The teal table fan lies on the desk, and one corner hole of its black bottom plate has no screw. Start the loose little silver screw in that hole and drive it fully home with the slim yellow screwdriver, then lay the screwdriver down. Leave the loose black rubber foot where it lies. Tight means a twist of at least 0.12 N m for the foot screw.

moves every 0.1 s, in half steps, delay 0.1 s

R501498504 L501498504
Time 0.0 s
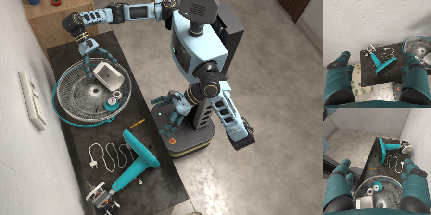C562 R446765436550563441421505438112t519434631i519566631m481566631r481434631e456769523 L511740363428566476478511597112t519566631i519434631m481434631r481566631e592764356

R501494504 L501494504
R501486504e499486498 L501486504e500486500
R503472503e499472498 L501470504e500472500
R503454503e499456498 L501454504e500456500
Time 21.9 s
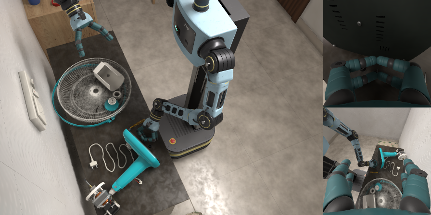C562 R446728436550563441421505438112t519434631i519566631m481566631r481434631e456731523 L493863388460562432414500551000t519506609i519493609m481493609r481507609e570790388

L512462504501500502500
L515458501503502503500
L519458493505502507500
L520460484506502511500
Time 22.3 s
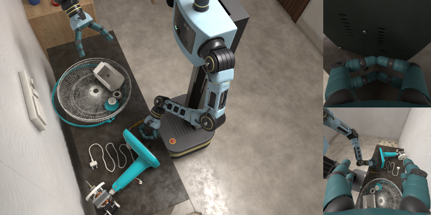C562 R445728436550563441421505438112t519434631i519566631m481566631r481434631e456731523 L495857389459562433414499552000t519506609i519493609m481493609r481507609e573787384

L522464477507502512500
L521466471509504514500
L523468468509504514500
L522470467510506516500
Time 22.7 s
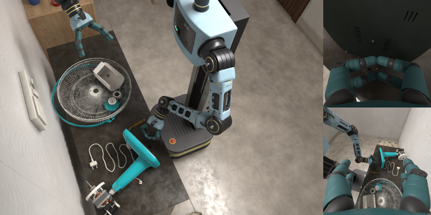C562 R446728436550563441421505438112t519434631i519566631m481566631r481434631e456731523 L498851385454562437416491553000t519506609i519493609m481493609r481507609e579782377

L522470467510504516500
L523470468510504516500
L523470468510504516500
L522470467510504516500
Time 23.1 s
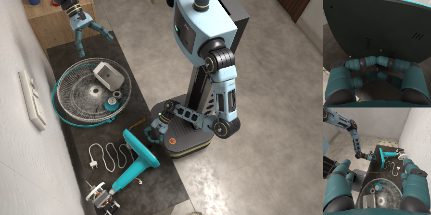C562 R446728436550563441421505438112t519434631i519566631m481566631r481434631e456731523 L501846379447562442418480554000t519506609i519493609m481493609r481507609e585774371

L522472467512506515500
L522470467512506515500
L523470468510504516500
L523470468509504514500
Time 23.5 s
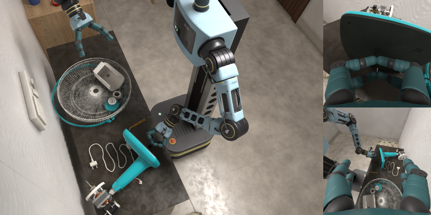C562 R446728436550563441421505438112t519434631i519566631m481566631r481434631e456731523 L504842374440561448422470555000t519506609i519493609m481493609r481507609e589764365

L523470468509504514500
L521470469509504514500
L521470469510504516500
L521470469510504516500
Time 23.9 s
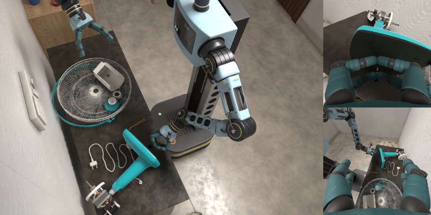C562 R446728436550563441421505438112t519434631i519566631m481566631r481434631e456731523 L508837369435559452426461554000t519506609i519493609m481493609r481507609e592755361

L523470468512506515500
L522470467512506515500
L522472467512506515500
L518474468509504514500
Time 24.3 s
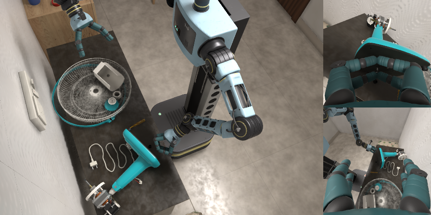C562 R446728436550563441421505438112t519434631i519566631m481566631r481434631e456731523 L511832363428556458431451554000t519506609i519493609m481493609r481507609e594744358

L512478468508504512500
L504484471505502509500i500502499
L497492474505502507500
L492496477
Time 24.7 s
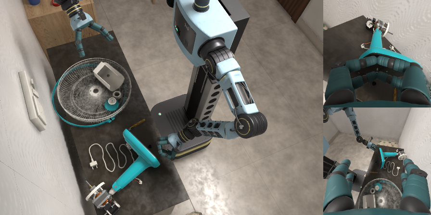C562 R446728436550563441421505438112t519434631i519566631m481566631r481434631e456731523 L512829358424553462435445552000t519506609i519493609m481493609r481507609e594738357

L489500483
L492500488
L493500492
hold
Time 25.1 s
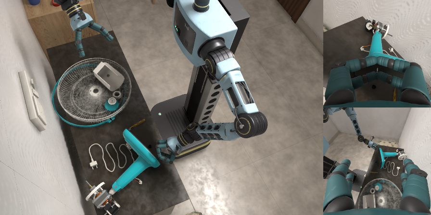C562 R446728436550563441421505438112t519434631i519566631m481566631r481434631e456731523 L510829355423553463436443552000t519506609i519493609m481493609r481507609e594738357

hold
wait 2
L501500502
hold
L502500499
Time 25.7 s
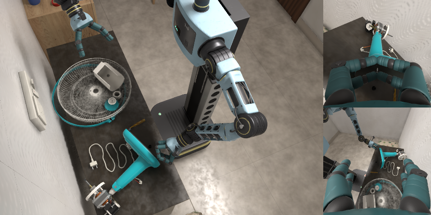C562 R446728436550563441421505438112t519434631i519566631m481566631r481434631e456731523 L510829354423552463436443552000t519506609i519493609m481493609r481507609e594738357

L504498499
L503498497
hold
L499500498
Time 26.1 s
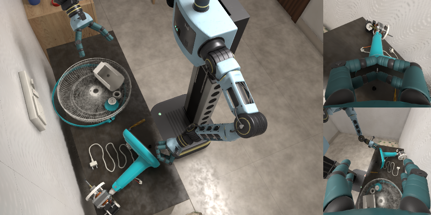C562 R446728436550563441421505438112t519434631i519566631m481566631r481434631e456731523 L510829354423552463436443552000t519506609i519493609m481493609r481507609e594738357

L497500499
L497500497
hold
hold
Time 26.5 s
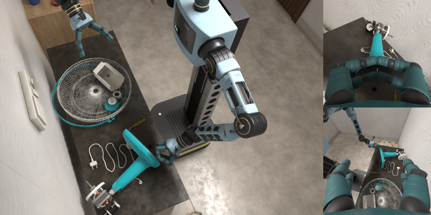C562 R446728436550563441421505438112t519434631i519566631m481566631r481434631e456731523 L510830353423552463436443552000t519506609i519493609m481493609r481507609e594739357

hold
L501498502
hold
hold
L499500503
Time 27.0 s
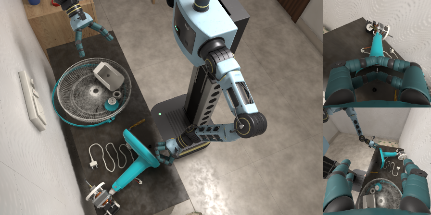C562 R446728436550563441421505438112t519434631i519566631m481566631r481434631e456731523 L510830353423552463436443552000t519506609i519493609m481493609r481507609e594739357

hold
L497500503
L497500503
hold
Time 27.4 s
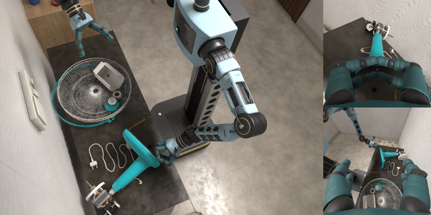C562 R446728436550563441421505438112t519434631i519566631m481566631r481434631e456731523 L509830353423552463436443552000t519506609i519493609m481493609r481507609e594739357

hold
hold
Lt500500499
hold
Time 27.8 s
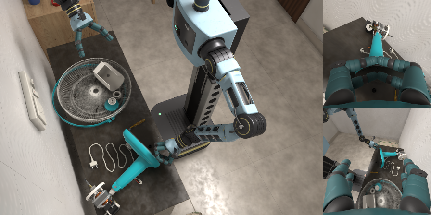C562 R446728436550563441421505438112t519434631i519566631m481566631r481434631e456731523 L509830353423552463436443552000t519506609i519493609m481493609r481507609e594739357

hold
hold
hold
Lt500499500
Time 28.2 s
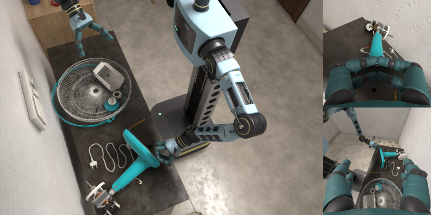C562 R446728436550563441421505438112t519434631i519566631m481566631r481434631e456731523 L509830353423552463436443552000t519507608i519493609m481493609r481507609e594739357

hold
hold
hold
hold
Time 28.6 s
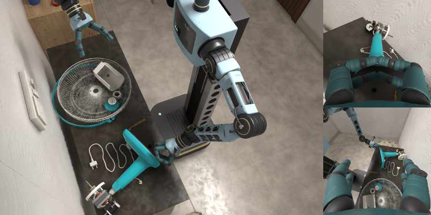C562 R446728436550563441421505438112t519434631i519566631m481566631r481434631e456731523 L509830353423552463436443552000t519507609i519493609m481493609r481507609e594739357

Lt500498499
hold
hold
Lt500499499
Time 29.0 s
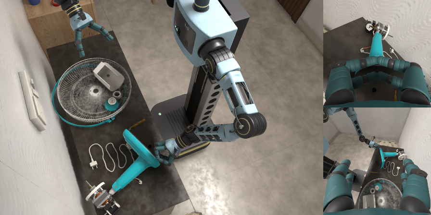C562 R446728436550563441421505438112t519434631i519566631m481566631r481434631e456731523 L509830353423552463436443552000t519506609i519493609m481493609r481507609e594739357

hold
hold
hold
hold
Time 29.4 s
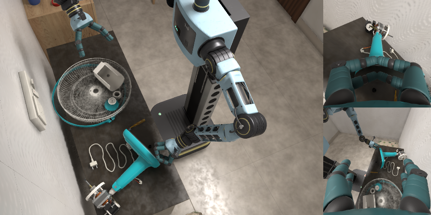C562 R446728436550563441421505438112t519434631i519566631m481566631r481434631e456731523 L509830353423552463436443552000t519506609i519493609m481493609r481507609e594739357

hold
hold
hold
hold
